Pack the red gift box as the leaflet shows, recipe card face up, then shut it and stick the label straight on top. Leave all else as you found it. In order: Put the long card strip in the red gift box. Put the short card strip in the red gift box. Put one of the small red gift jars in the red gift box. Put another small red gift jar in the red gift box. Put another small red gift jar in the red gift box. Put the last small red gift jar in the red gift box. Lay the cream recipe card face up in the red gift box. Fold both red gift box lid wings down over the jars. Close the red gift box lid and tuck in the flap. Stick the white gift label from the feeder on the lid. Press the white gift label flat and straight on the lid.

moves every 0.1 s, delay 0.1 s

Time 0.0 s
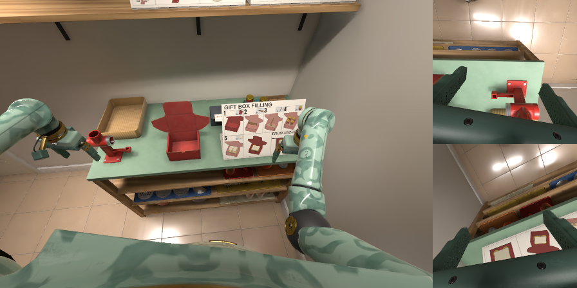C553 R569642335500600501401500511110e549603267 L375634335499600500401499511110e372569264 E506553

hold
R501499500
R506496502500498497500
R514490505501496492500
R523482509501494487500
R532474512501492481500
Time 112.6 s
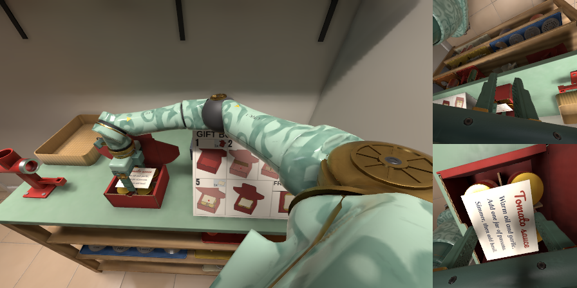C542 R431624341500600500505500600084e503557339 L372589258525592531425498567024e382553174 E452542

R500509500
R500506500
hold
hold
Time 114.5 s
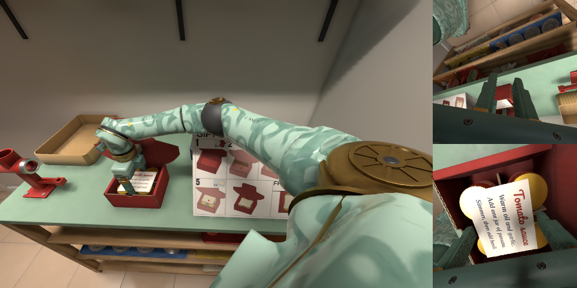C542 R431627341500600501505499600092e502559338 L372589258525592531425498567024e382553174 E452542

R501475497499498500500
R499463491499496500500
R498464476499494500500
R498471462498492501500
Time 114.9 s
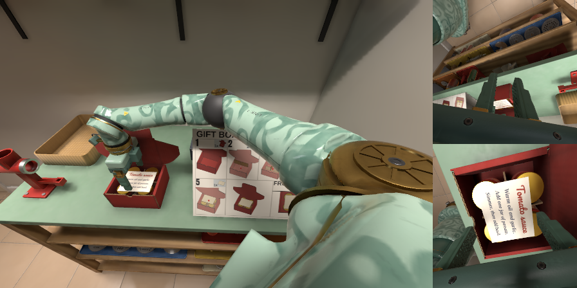C542 R431616338500600500501500600092e503554340 L372589258525592531425498567024e382553174 E452542

R500478454498491501500
R503482452497490500500
R509482452497489500500
R512477455497488501500
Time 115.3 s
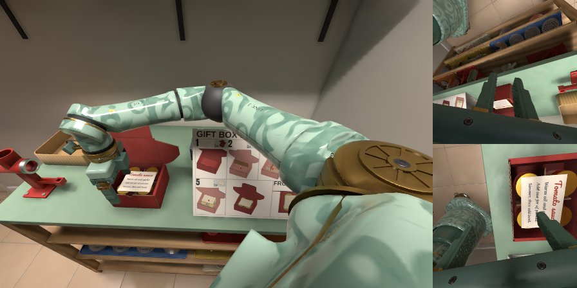C542 R431608320499600497487503599092e502549340 L372589258525592531425498567024e382553174 E452542

R512468463497487501500
R510462471497487501500
R507466478497490501500
R504476484498493501500
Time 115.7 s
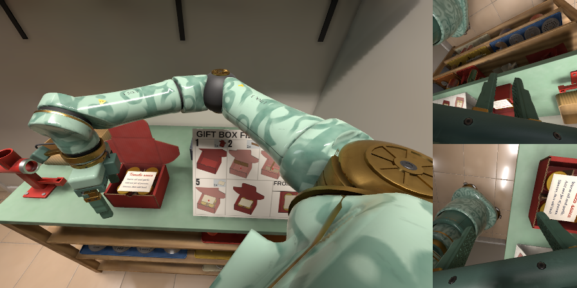C542 R436594306498600493470506595092e502543341 L372589258525592531425498567024e382553175 E452542

R502488491498496500500
hold
hold
R500499500500500500500
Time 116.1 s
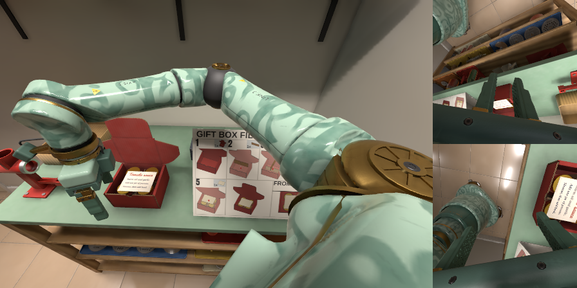C542 R436590302498600491465508593092e502540340 L372589258525592531425498567024e382553175 E452542

B500500499
B501503494
B502507484
B502512473
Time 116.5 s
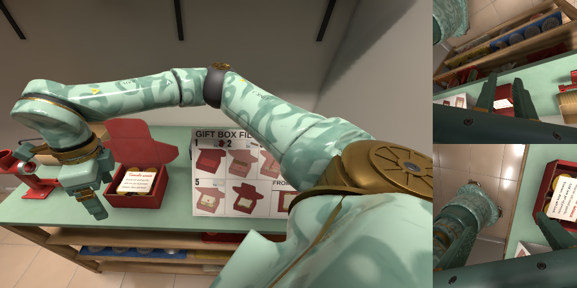C542 R436590302498600491465508593092e501540340 L372589258525592531425498567024e382553174 E452542

B503516462
R501500499 B505520452
B507524443
B507528435
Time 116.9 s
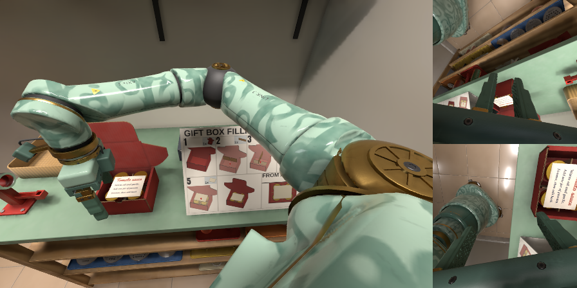C542 R436590302498600491465508593092e501540341 L372589258525592531425498567024e382553175 E452542

B508530428
B509532423
B510534419
B510535418
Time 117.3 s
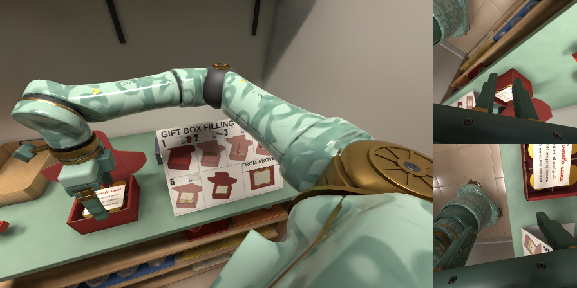C542 R436590302498600491465508593092e499540341 L372589258525592531425498567024e385553172 E452542

B510535418
B509534420
B509533422
B509532425
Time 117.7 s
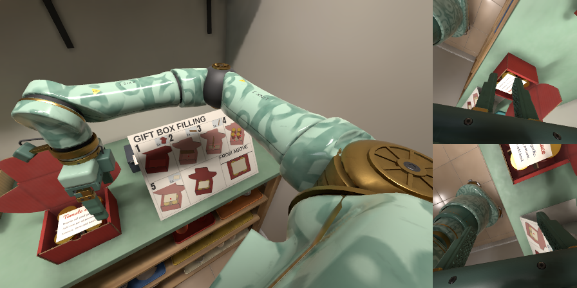C542 R436590302498600491465508593092e499540341 L372589258525592531425498567024e385553172 E452542

B508529432
B506525440
B505522448
B505518457
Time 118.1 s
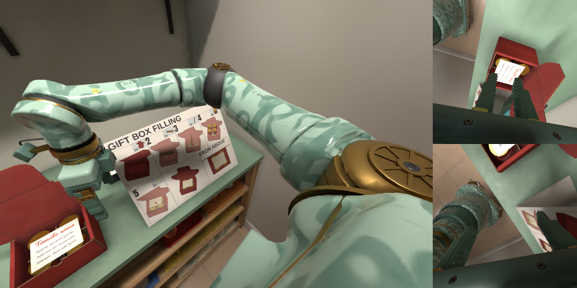C542 R436590302498600491465508593092e500540341 L372589258525592531425498567024e384553173 E452542

B504514467
B502510478
B501505490
hold
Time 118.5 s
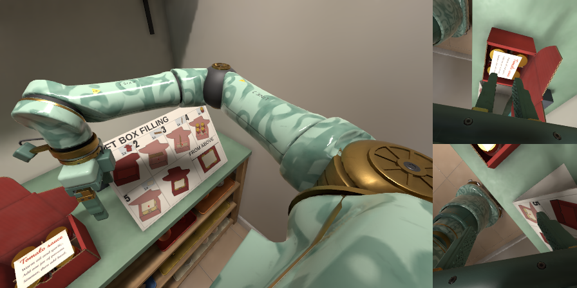C542 R436590302498600491465508593092e502540341 L372589258525592531425498567024e383553174 E452542

hold
hold
hold
hold
hold
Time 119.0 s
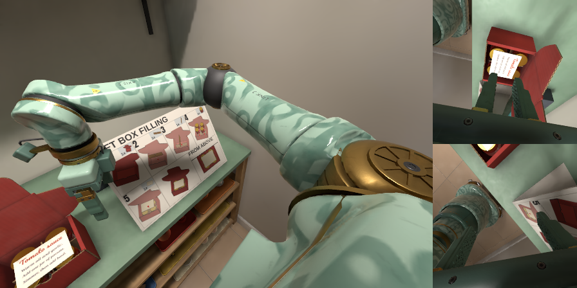C542 R436590302498600491465508593092e502540340 L372589258525592531425498567024e382553175 E452542

hold
E505500
E522500
E550501
E584501
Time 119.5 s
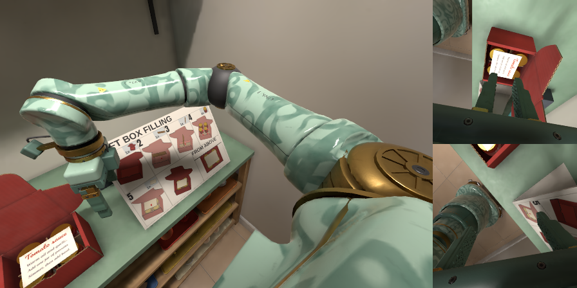C542 R440590305498600491469508595092e506540340 L374589263526592530428498570024e380553180 E454542

E615501
E639501
E652502
E654502
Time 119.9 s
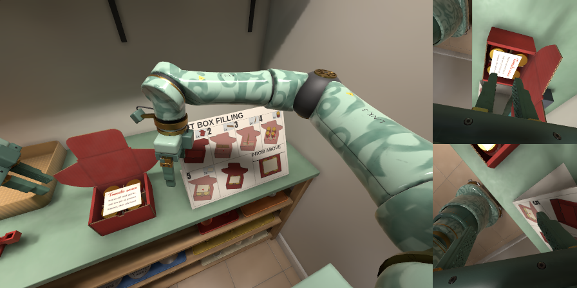C542 R482590324494600493516508598092e557540324 L404589317537592514468498595024e371553240 E482542

E646502
E626501
E597501
E561500
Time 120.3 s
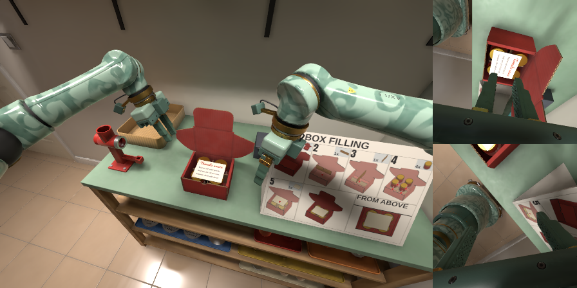C543 R539590317491600498569508572092e601539275 L471589355538592491528498596024e400553310 E516543

hold
hold
hold
hold
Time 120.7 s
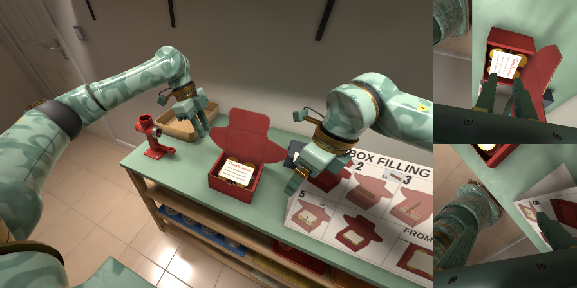C543 R552590310491600499579508560092e607539258 L491589358537592485542498591024e414553325 E525543

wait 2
R500496498497498499460 L503499509501500502504
R500491498494496497460 L506500521502500505500
R501486499489493495460 L511501535504501509500
R502483501486492494476 L514502542505501511500
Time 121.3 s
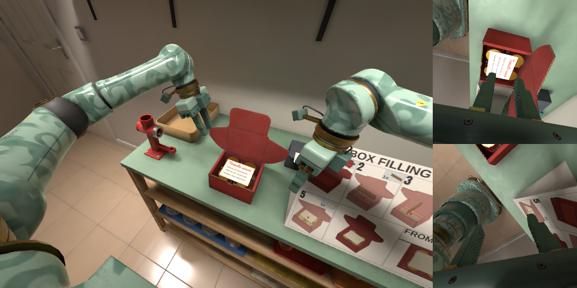C543 R552588309493600495578509562052e606537260 L492589362534593486542498591028e418552327 E525543

R505481504484491494500 L514505536504500510500
R506480506483491495500 L511508524503500508500
R507479508483492496500 L505506512503500505500
R509479511483491497500 L501502504
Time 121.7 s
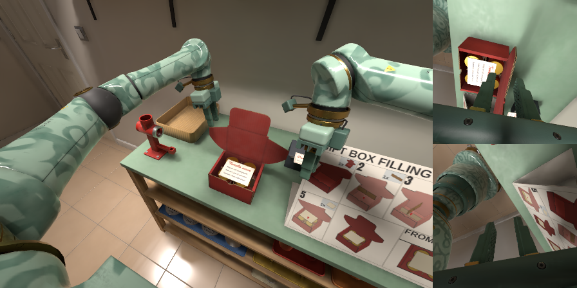C543 R554581311502596472571518568028e594526267 L497592376520597489544501590028e436549331 E525543

R512479515484490501500
R513479519487490505500
R512484523495491510500
R509493525503492514500
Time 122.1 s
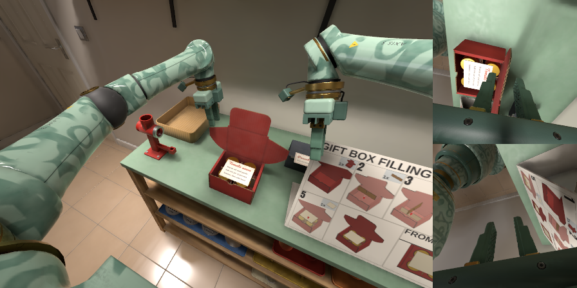C543 R559572317505587451561535570028e574519274 L498592377519598491544500590028e438549331 E525543

R506504526509494514500
R502512527513496512500
R498518530516498510500
R497522532518499509500
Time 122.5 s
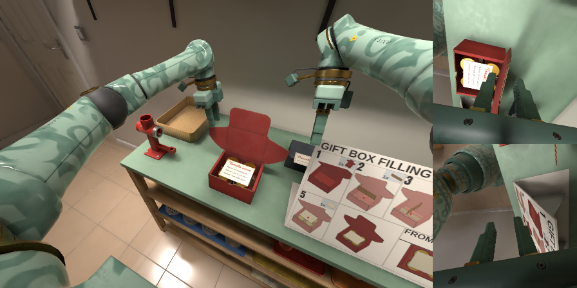C543 R561572328492592461548538579028e565526277 L498592377519598491544500590028e438549331 E525543

R496526532519500507500
R494527532519501506500
R493527529520502504500
R493527525520502502500
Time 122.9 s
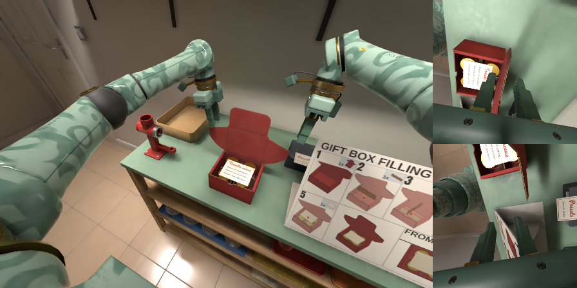C543 R559582341483597484543522587028e570531277 L498592378519598491544500590028e438549331 E525543

R494522517518501501500
R496516509513501501500
R497508504508501501500
hold
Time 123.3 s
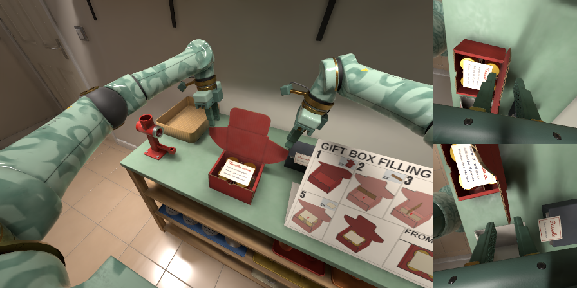C543 R557592348482598506544503590028e582535274 L498592378519598491544500590028e438549331 E525543

hold
hold
hold
hold
R500499499
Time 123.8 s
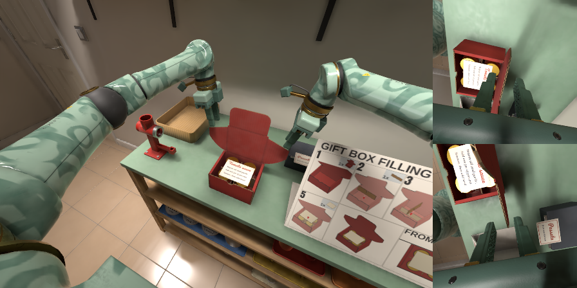C543 R556592349481598509545500589028e584535273 L498592378519598491544500590028e438549331 E525543

R500499498 L500499499
hold
hold
hold
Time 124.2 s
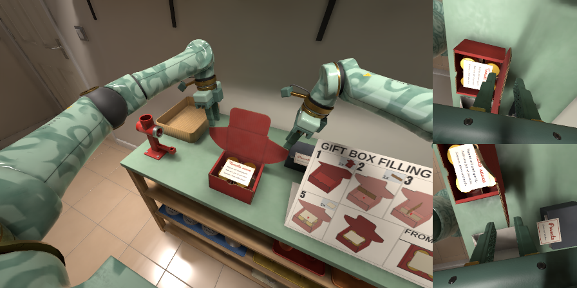C543 R557592348481598509545500589028e585535273 L498592377519598491544500590028e438549331 E525543

R497505500 L501506499
R495512501 L502513499
R494520502 L503520498
R495523502 L504521498
R496520501 L504519497
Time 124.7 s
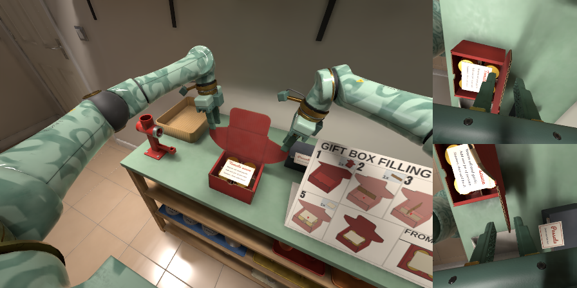C543 R555597349481598509545500589028e583538274 L498597377519598491544500590028e438552331 E525543

R497514500 L503513498
R498506500 L501507498
hold
hold
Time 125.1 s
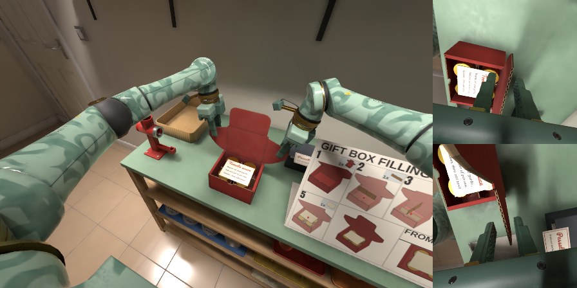C543 R554603349481598509545500590028e582542274 L500603376519598491544500590028e439555330 E525543

hold
R500500499500500500472 L500499500500500500472
hold
hold
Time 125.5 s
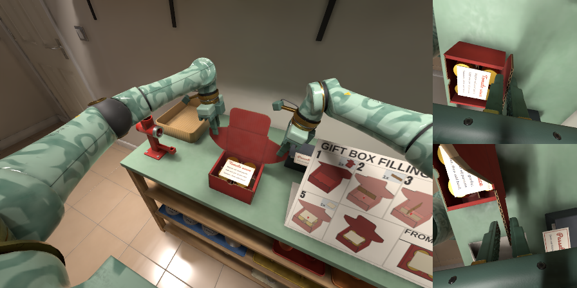C543 R554603349481598509545500590003e582542274 L500604377519598491544500590003e439555330 E525543

R500499499
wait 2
R499499499500500500500
R499499497500503500500 L499499497500496500500
R498499496500508500500 L499499496500492500500
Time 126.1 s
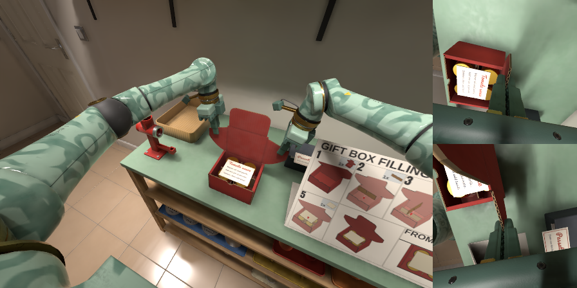C543 R554603350481598509545500589002e582542274 L500603377519598491544500590002e439555330 E525543

R497499494500513500500 L498500494500487500500
R496499494500517500500 L498500492499483500500
R495499493499518501500 L498500491499481500500
R494499494499519501500 L498500491499481500500
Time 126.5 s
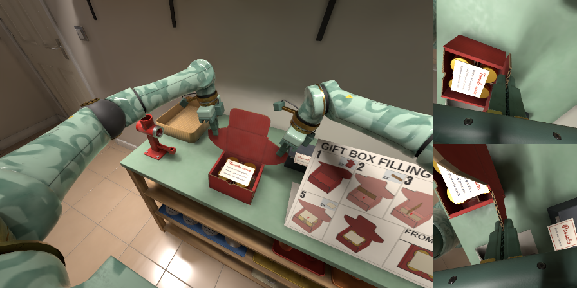C543 R553604348484598513560499580002e586541273 L499603375520598495527499596002e434556330 E525543

R494498494499519501500 L499500491499482500500
R494498494499520500500e504502498 L500500491499481500500
R494498495499520500500e502503499 L500500490499481500500
R493498495499520501500e501500499 L501500490500481500500
